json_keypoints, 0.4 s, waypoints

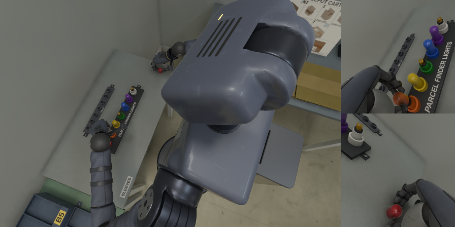R 414 -367 883, 0 0 -100, 98 18 0, 36, tips 15 21 124, 23 73 125, 6 72 125, -10 40 66, -21 39 60. L 460 99 944, 0 0 -100, -86 50 0, 19, tips 15 -29 124, 24 -62 125, 6 -64 125, -10 -42 56, -22 -42 51. Base. Camera 96 153 1777, 14 -31 -94, -90 -44 0
{"right": {"points": [413.2, -367.2, 1003.1, 386.0, -372.2, 883.0, 441.3, -362.2, 883.2], "thumb": [15.0, 21.3, 124.2], "index": [23.3, 73.0, 124.8], "middle": [6.3, 72.2, 124.9], "ring": [-9.9, 40.1, 66.1], "little": [-21.0, 39.3, 59.6]}, "left": {"points": [460.3, 98.5, 1063.8, 443.5, 108.8, 943.9, 477.1, 89.2, 943.8], "thumb": [15.0, -29.1, 124.2], "index": [23.8, -62.3, 125.3], "middle": [6.1, -63.7, 125.2], "ring": [-10.4, -41.8, 55.8], "little": [-21.9, -42.0, 50.8]}, "base": [0.0, 0.0, 0.000]}

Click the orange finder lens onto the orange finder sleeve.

{"right": {"points": [413.3, -367.2, 1003.0, 386.0, -372.1, 882.9, 441.5, -362.1, 883.2], "thumb": [15.1, 21.1, 124.5], "middle": [6.2, 72.2, 124.9], "little": [-21.6, 39.3, 59.1]}, "left": {"points": [459.7, 98.7, 1049.1, 449.4, 104.9, 929.1, 469.9, 93.0, 929.1], "thumb": [16.1, -42.1, 120.0], "index": [22.5, -55.0, 123.0], "middle": [5.6, -57.0, 122.3], "ring": [-10.6, -42.1, 55.7], "little": [-21.4, -42.0, 50.6]}}
